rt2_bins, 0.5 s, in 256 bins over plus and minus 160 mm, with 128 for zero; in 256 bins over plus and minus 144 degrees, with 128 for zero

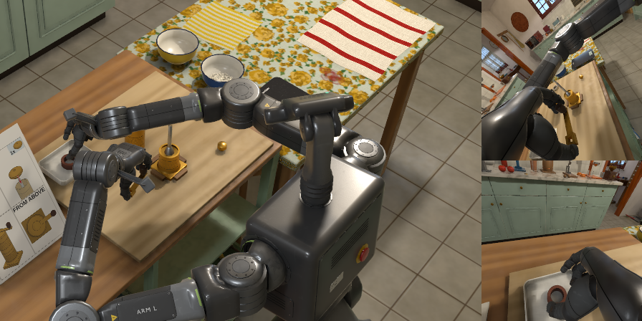R 703 64 86, 29 38 -88, 80 -60 1, 37, tips 15 11 124, 15 83 126, 6 43 69, -10 41 60, -22 40 54. L 404 137 240, 6 -20 -98, -29 93 -21, 68, tips 15 -6 124, 24 -94 125, 6 -85 125, -10 -43 56, -22 -42 51. Base. Camera -418 1008 1571, 37 -58 -72, -78 -61 9

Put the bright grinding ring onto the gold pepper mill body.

0 117 60 183 128 128 136 156 128 128 128 128 128 128 128 128 130 128 127 130 128 127 131 128 128 128 128 128 128 113 128 128 128 128 128 128 128 128 128 128 128 128 128 128 128 128 128 128
